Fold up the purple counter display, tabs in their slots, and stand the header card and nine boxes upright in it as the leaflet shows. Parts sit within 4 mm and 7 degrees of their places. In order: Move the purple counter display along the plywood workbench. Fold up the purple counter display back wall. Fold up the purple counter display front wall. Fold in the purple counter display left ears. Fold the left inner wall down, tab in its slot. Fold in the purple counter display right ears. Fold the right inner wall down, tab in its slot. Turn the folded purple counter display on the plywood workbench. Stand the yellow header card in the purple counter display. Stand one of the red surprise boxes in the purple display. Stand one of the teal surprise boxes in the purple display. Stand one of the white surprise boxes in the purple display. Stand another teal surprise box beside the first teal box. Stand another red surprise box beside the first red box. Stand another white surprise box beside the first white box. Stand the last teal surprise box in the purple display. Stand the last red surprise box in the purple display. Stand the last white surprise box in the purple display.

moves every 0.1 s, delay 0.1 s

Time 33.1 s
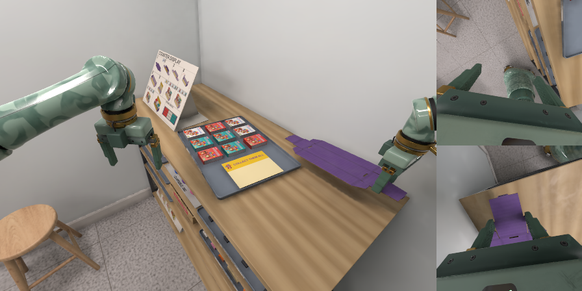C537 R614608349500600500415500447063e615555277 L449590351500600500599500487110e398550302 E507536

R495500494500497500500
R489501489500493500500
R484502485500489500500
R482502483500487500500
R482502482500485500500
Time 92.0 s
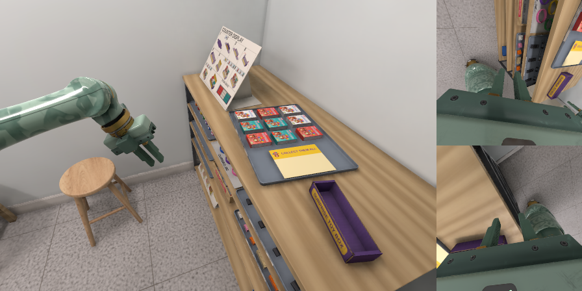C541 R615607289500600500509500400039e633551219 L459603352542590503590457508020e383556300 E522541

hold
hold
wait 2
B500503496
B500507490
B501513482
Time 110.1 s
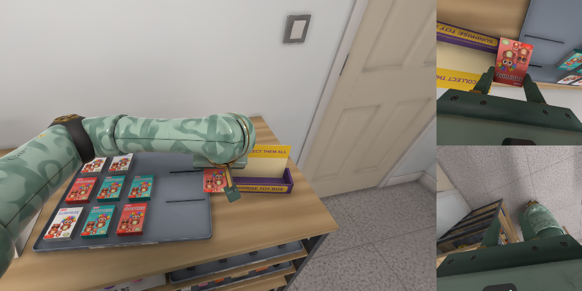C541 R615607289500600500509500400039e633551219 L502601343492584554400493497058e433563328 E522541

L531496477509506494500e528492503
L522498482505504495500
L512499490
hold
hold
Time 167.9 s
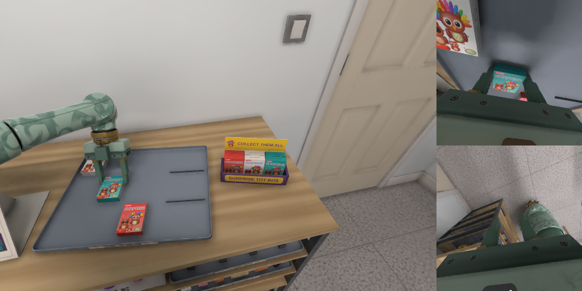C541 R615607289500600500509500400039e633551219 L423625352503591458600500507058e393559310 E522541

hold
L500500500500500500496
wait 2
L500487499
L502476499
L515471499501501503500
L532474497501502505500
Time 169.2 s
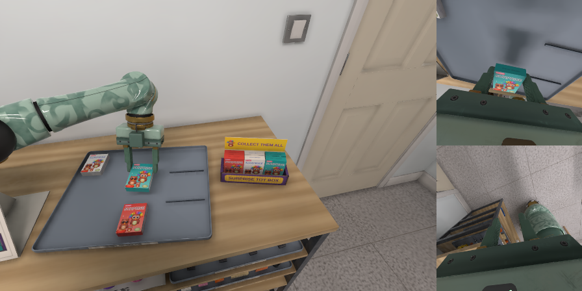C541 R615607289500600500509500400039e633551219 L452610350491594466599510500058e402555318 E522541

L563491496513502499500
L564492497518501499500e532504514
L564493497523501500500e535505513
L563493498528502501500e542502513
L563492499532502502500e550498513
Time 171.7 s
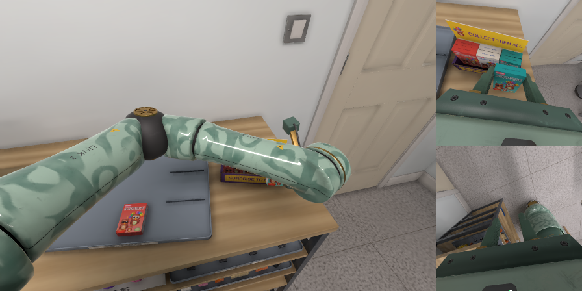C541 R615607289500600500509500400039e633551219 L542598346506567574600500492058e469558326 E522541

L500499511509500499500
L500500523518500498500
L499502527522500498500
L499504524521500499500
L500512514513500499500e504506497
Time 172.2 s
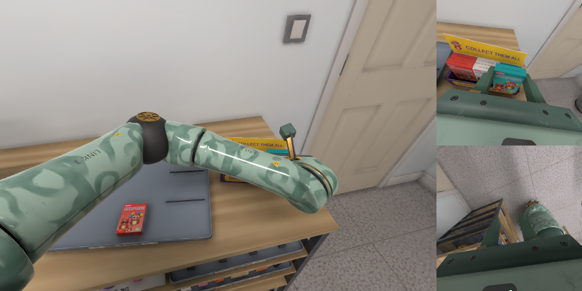C541 R615607289500600500509500400039e633551219 L542599355507548588600500492058e469560325 E522541

L500521505
L499524501
L500523500
L503517498
L505510497
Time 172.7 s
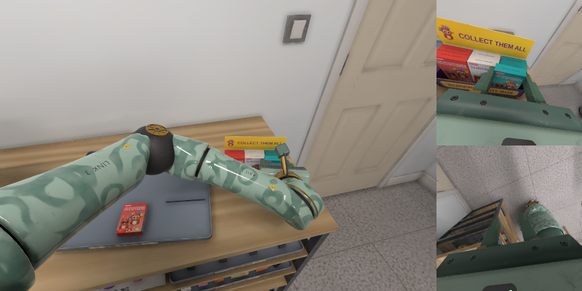C541 R615607289500600500509500400039e633551219 L542610357507541591600500492058e470565323 E522541

L504507495
L501505495
L500504495
hold
hold
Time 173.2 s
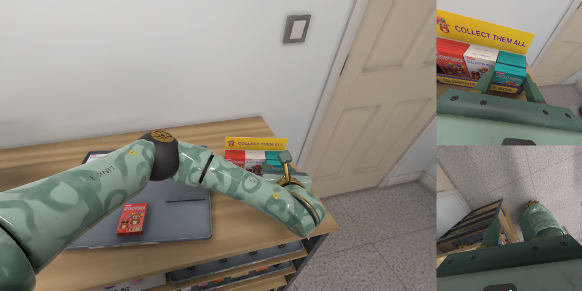C541 R615607289500600500509500400039e633551219 L544611356507539592600500492058e472568322 E522541

L500500500500500500500
hold
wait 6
L500500500500500500510
hold
L500499500
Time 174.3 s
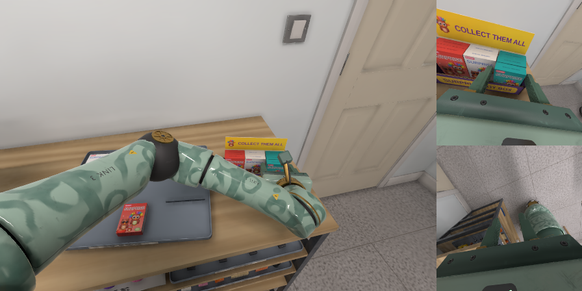C541 R615607289500600500509500400039e633551219 L544612356507539592600500492068e472568322 E522541

L499495492499500500500
L498489482498500500500
L489486475495498501500
L476486474491495503503e486510501
L457494482483494505500e470509506
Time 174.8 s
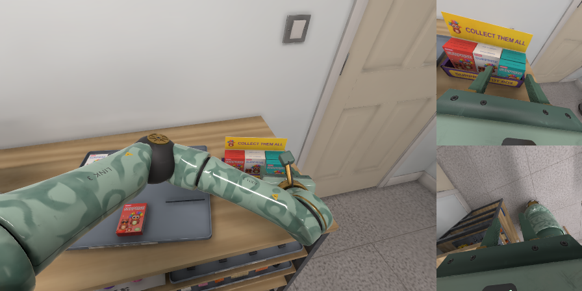C541 R615607289500600500509500400039e633551219 L541607348505545589600501494068e470569322 E522541

L441506493474494506503e451503512
L431514498466498505500
L430515496460503503500
L431511491459506501500
L431507487458506501504
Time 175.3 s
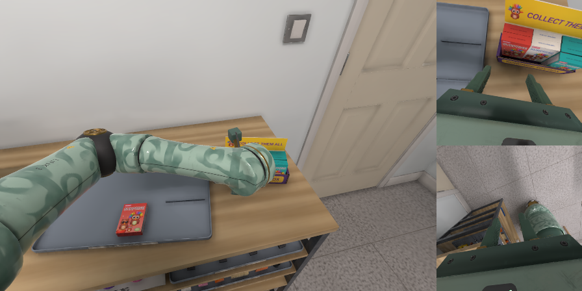C541 R615607289500600500509500400039e633551219 L509611344499585552600506492074e442570326 E522541

L430504483458502503500
L430500480460495505500
L429496478463489505500
L429495477467484504500
L433495480473485501500
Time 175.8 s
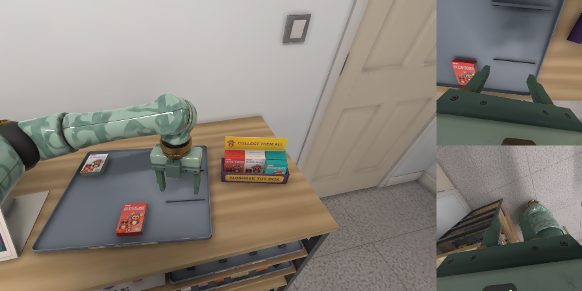C541 R615607289500600500509500400039e633551219 L472612334494599485600506495078e409561320 E522541

L440497484480490497500
L451499488487494495500
L463501492492497496500
L477501496496499497500
L490501499
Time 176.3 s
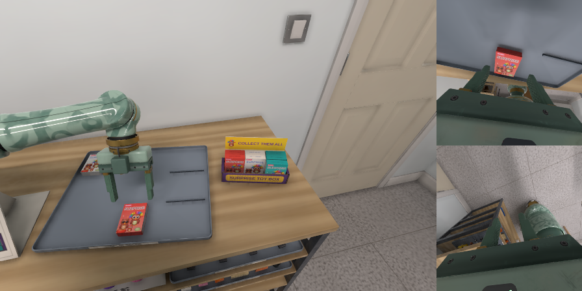C541 R615607289500600500509500400039e633551219 L446612328503591459600500507078e388554307 E522541

hold
hold
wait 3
L501499499
hold
hold
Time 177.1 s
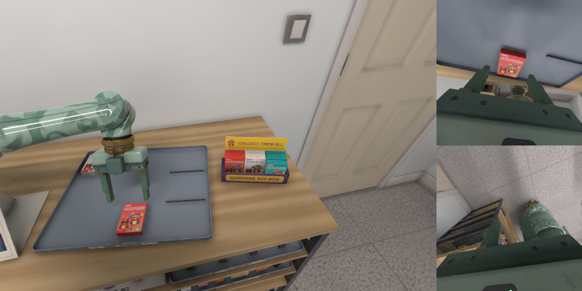C541 R615607289500600500509500400039e633551219 L445612328503591458600500507078e387554305 E522541

L500502499500500500494
L500514499
L501526499
L501528499e504515500
L500522499
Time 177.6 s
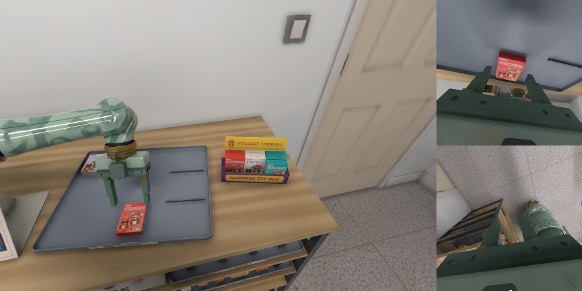C541 R615607289500600500509500400039e633551219 L446618327503591458600500507072e388556305 E522541

L499514499
L500509500
hold
hold
hold
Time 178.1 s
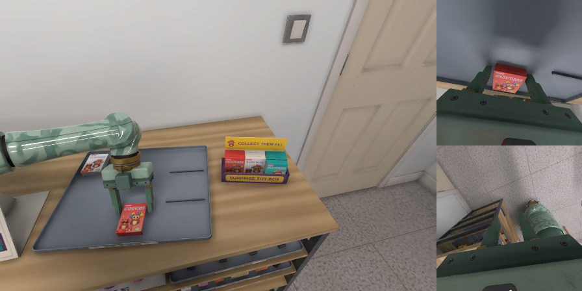C541 R615607289500600500509500400039e633551219 L446626327503591458600500507072e389560305 E522541

L500499500500500500483
L500500500
hold
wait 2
L500500499500500500496
hold
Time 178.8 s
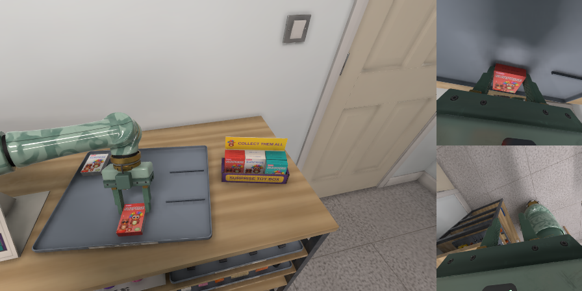C541 R615607289500600500509500400039e633551219 L446625327503591458600500507058e389560305 E522541

hold
L500487500
L502473500501501501500
L516465505507503503500
L532466511514506506500
L548471518524508505500
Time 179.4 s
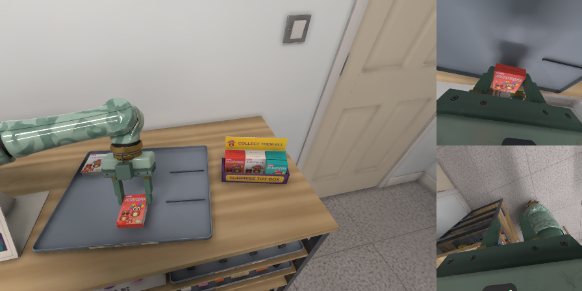C541 R616607289500600500509500400039e634551219 L450614329499594465600502504058e389557307 E522541

L557477522532508503500
L561480524538506501500
L561482525541504499500
L564484525542503499500
L566485523541503500500e565509523
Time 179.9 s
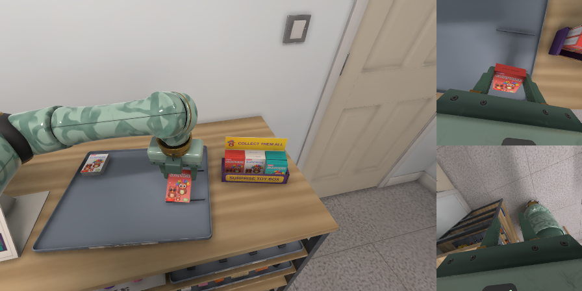C541 R615607289500600500509500400039e633551219 L480603341494596527600508497058e409557321 E522541

L564487519536503498500e562512516
L558491514529504494500e551516507
L546495510521504493500e536517501
L532498506513503494500
L517500502507502497500
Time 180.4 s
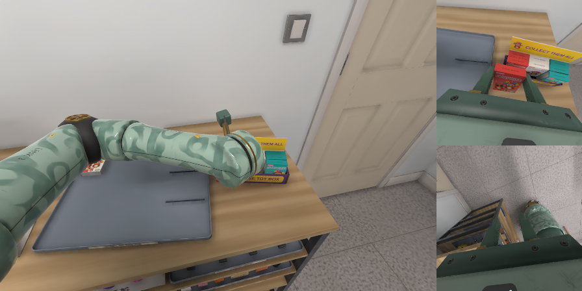C541 R615607289500600500509500400039e633551219 L510598349502570572600503495058e437563328 E522541

L505501500502501499500
hold
hold
hold
hold
L502500511508500499500
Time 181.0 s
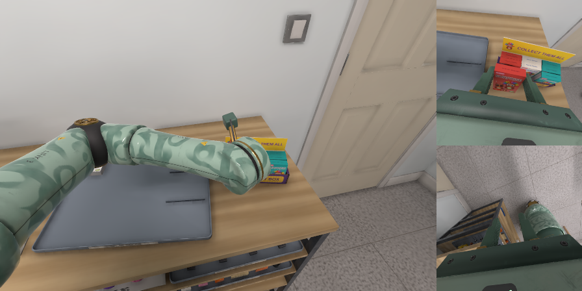C541 R615607289500600500509500400039e633551219 L512598350504567574600501494058e440565328 E522541

L504500521517500498500
L504503523519500498500
L503506519517500499500
L502514512510500499500
L501521504e502505498
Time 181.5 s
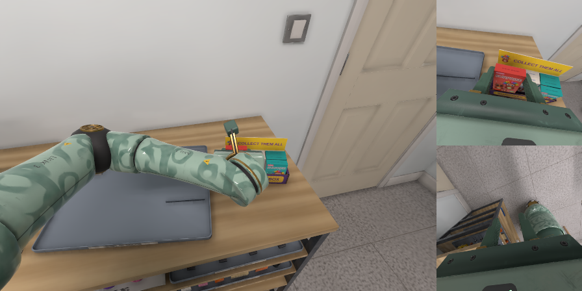C541 R615607289500600500509500400039e633551219 L514599358505548588600500495058e440568327 E522541

L500524500e501505498
L499522499e501506498
L496517499e498505498
L494510498
L495506496
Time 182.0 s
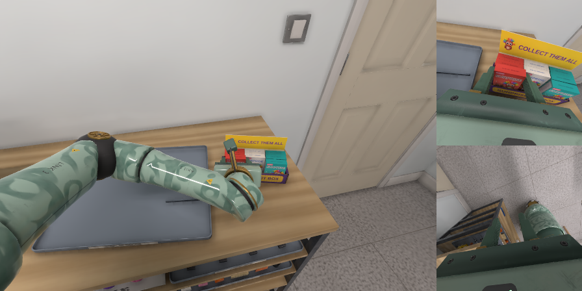C541 R615607289500600500509500400039e633551219 L514610360505545589600500494058e441571326 E522541

L497505495
L499503496500500500500
hold
hold
hold
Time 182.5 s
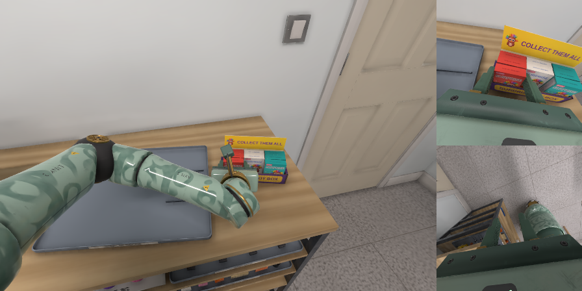C541 R615607289500600500509500400039e633551219 L513611358506543590600500494058e440573325 E522541

L500500500500500500500
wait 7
L500500500500500500510
hold
hold
hold
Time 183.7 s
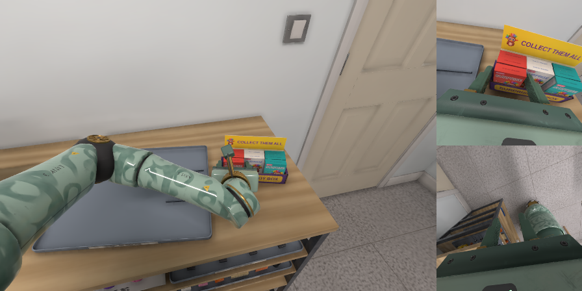C541 R615607289500600500509500400039e633551219 L513612358505543590600500494068e440573325 E522541

L499497497
L498492488499500500500
L496485480
L490476478498499502500
L480470484498498505503
L463471504496497510500
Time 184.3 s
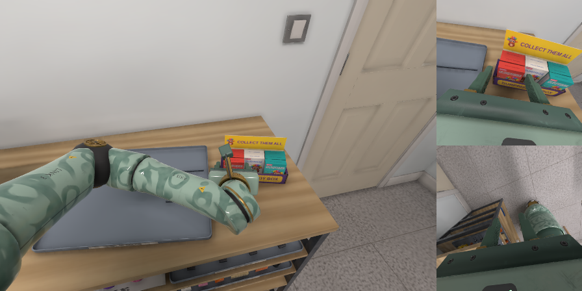C541 R615607289500600500509500400039e633551219 L511605352505545589600501494068e438575324 E522541

L448477522494495514503
L439484530490493516500e459475501
L436491528487492515500e459472499
L434498524483491511500
L434506519478490507504
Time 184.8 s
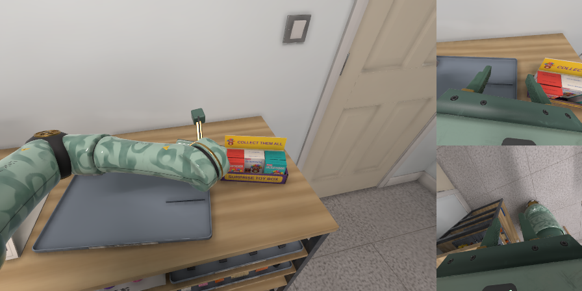C541 R615607289500600500509500400039e633551219 L485595361486557581597524501072e420567323 E522541

L434511515472491502500
L435516510468493497500
L437518505464494494500
L440518502462496494500
L440517500461496496500
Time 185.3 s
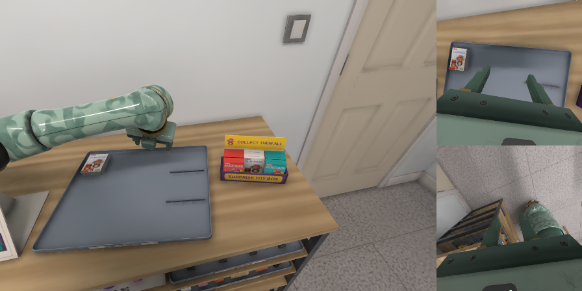C541 R615607289500600500509500400039e633551219 L450602368475589539596527500076e398557315 E522541

L438516499462495498500
L437514501468492499500
L439511503476490497500
L444509505486491492500
L452507507495492488500
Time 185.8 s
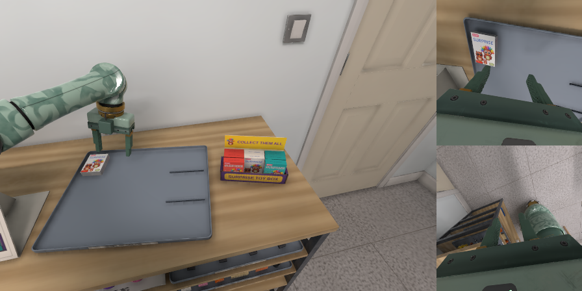C541 R615607289500600500509500400039e633551219 L418610369482596478598518498076e398555315 E522541

L462504507501494488500
L473502506503496491500
L486501504503498496500
hold
hold
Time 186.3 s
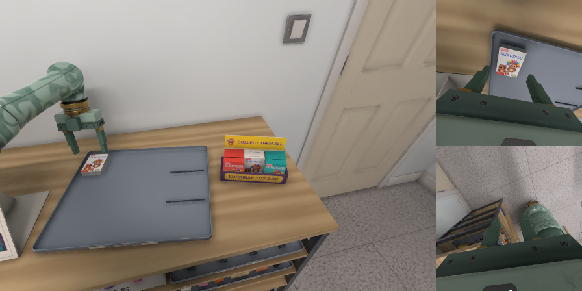C541 R615607289500600500509500400039e633551219 L401612372502597474600500507076e397556314 E522541

L500500500500500500500
hold
hold
L501513501500500501492
L501526502
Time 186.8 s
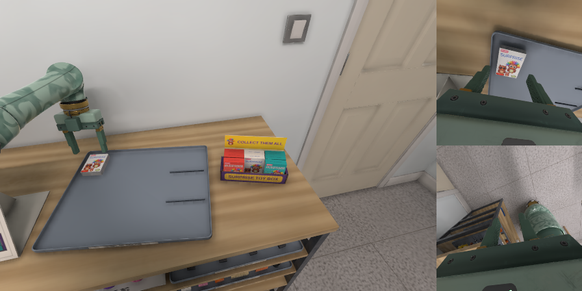C541 R615607289500600500509500400039e633551219 L401613373502597474600500507076e397556314 E522541

L500528502500500500500
L500523501
L500515500
L500509500
hold
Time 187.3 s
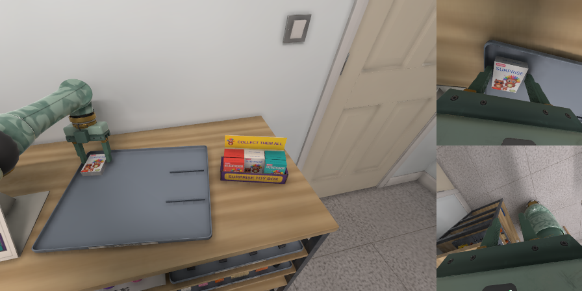C541 R615607289500600500509500400039e633551219 L401625373502596474600500507068e401561316 E522541

hold
hold
L499499499500500500487
hold
L500500499500500500494
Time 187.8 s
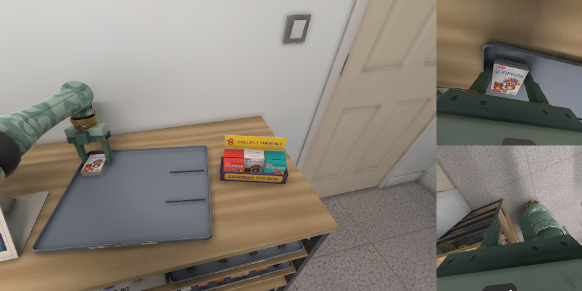C541 R615607289500600500509500400039e633551219 L401626373502597474600500507059e401561316 E522541

hold
hold
hold
L500489500
L502478499500501500500
L512474496500505500500
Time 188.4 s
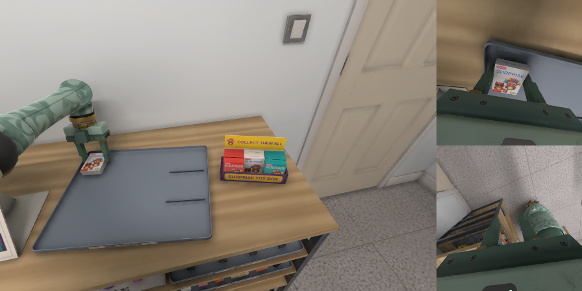C541 R615607289500600500509500400039e633551219 L401623373502597474600500507057e401561315 E522541

L525478491499510500500
L539488484498517500500
L548498478498523499500
L552505474499526499500
L550507474500525499500
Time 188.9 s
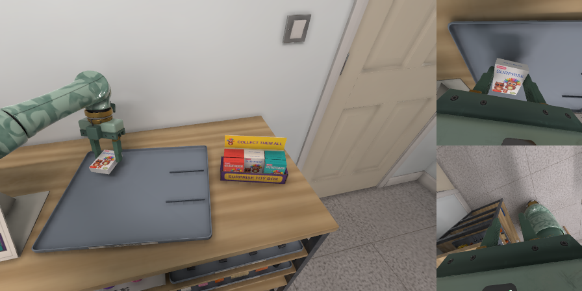C541 R615607289500600500509500400039e633551219 L418616366494596474598501478057e396558312 E522541

L543511477500520499500
L534515482500515499500
L520518489500509499500
L507519496500503499510
L500513500
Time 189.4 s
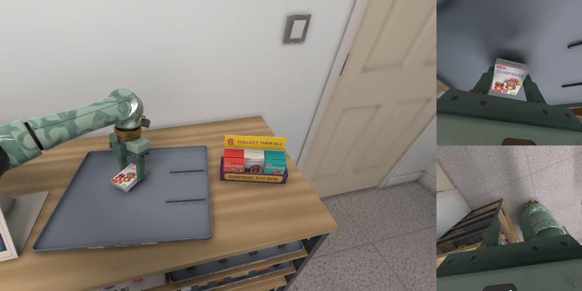C541 R615607289500600500509500400039e633551219 L436623357488597478588500452057e397562312 E522541

L500505500500500500500
hold
hold
hold
L500500500499500501500
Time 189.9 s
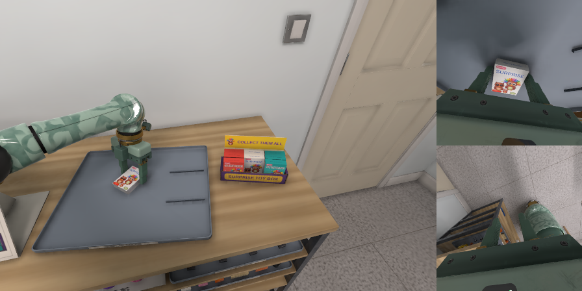C541 R615607289500600500509500400039e633551219 L436626357488597477588500452067e398564312 E522541

L503499505491500504500
L507499512483500508500
L509498516480500511500
L509498515481500511496
L506498509488501507500
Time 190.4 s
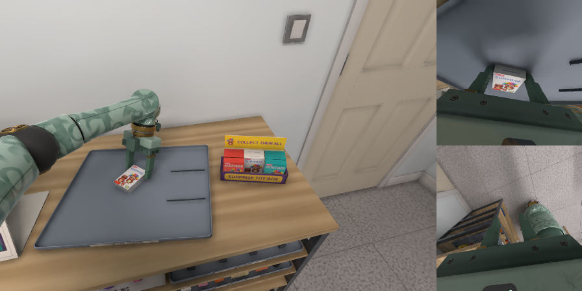C541 R615607289500600500509500400039e633551219 L438625362477586455588499452066e413564322 E522541

L502498503496501503491
L499499500
hold
hold
L500499500500500500496
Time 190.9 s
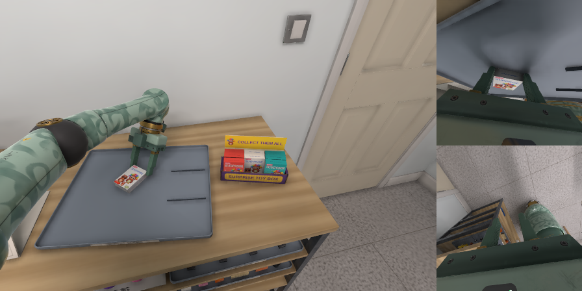C541 R615607289500600500509500400039e633551219 L439625364472582450588500452058e426564326 E522541

hold
hold
L500488499
L503475499501500500500e490477503
L515468495505500504500e489468504
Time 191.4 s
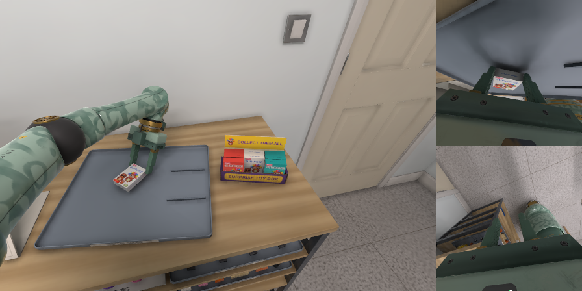C541 R615607289500600500509500400039e633551218 L439622363472582450588500452058e425563326 E522541

L530468490510500508500e494466504
L544472486516499508500e497470503
L552475484522498505500
L557477484527497501500
L559478485531495496500
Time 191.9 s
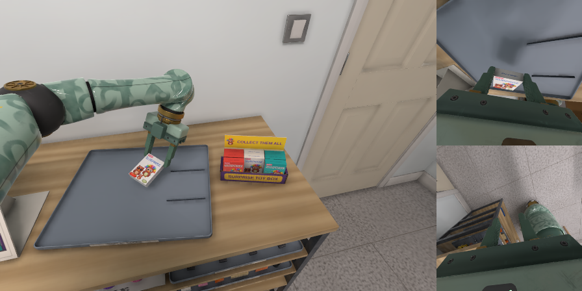C541 R615607289500600500509500400039e633551219 L459607358463590475587524456058e421547328 E522541

L560479486535493492500
L559479487537492490500e513489503
L559480489537493490500e527490506
L561481491538494489500e539489507
L564485493536496487500
